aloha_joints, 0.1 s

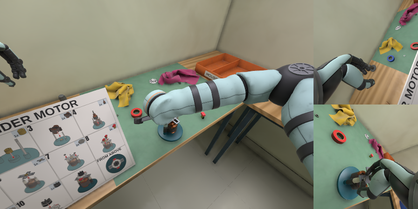R joints 102 44 -90 112 95 -112 138, 504 -88 93, -4 -19 -98, 98 -22 0, 11, tips 14 24 90, 14 57 92, 5 37 64. L joints 126 96 -88 116 118 -94 82, 484 308 327, 0 0 -100, -99 -12 0, 23, tips 13 -22 104, 20 -57 105, 5 -57 106. Torso joints 200. Base. Camera 176 -7 505, 72 -8 -69, -10 -99 2
[2.206, 1.684, -1.537, 2.027, 2.065, -1.637, 1.438, 0.28, 0.013, -0.022, 0.104, 0.020, -0.057, 0.105, 0.005, -0.057, 0.106, 1.781, 0.766, -1.562, 1.954, 1.666, -1.963, 2.410, 0.13, 0.014, 0.024, 0.090, 0.014, 0.057, 0.092, 0.005, 0.037, 0.064, 0.200, 0.000, 0.000, 0.000]

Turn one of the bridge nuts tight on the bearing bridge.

[2.206, 1.686, -1.537, 2.028, 2.065, -1.636, 1.436, 0.28, 0.013, -0.022, 0.104, 0.020, -0.057, 0.105, 0.005, -0.057, 0.106, 1.645, 0.888, -1.437, 2.062, 1.400, -1.722, 1.899, 0.13, 0.014, 0.023, 0.090, 0.014, 0.055, 0.092, 0.005, 0.036, 0.063, 0.200, 0.000, 0.000, 0.000]
